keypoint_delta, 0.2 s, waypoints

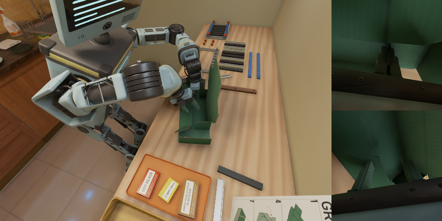R 98 621 550, 55 83 -10, 81 -56 -17, 56. L 150 661 690, 19 98 -5, 21 1 98, 2. Base. Camera 677, -5 75 66, 100 7 0

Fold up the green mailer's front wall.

R503508500498501497505496496 L502519503496500494497500503 B500500500
